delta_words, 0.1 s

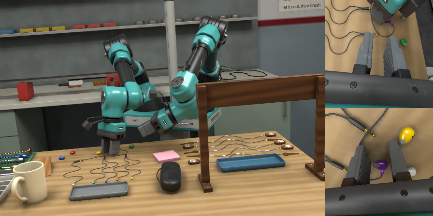R -218 450 1273, -14 98 -15, -77 -1 64, 30. L -90 376 1253, -90 43 5, 5 0 100, 20. Camera 466, -2 23 97, 100 7 0

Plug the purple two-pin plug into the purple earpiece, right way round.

R right 1 up 4 open 5 L right 0
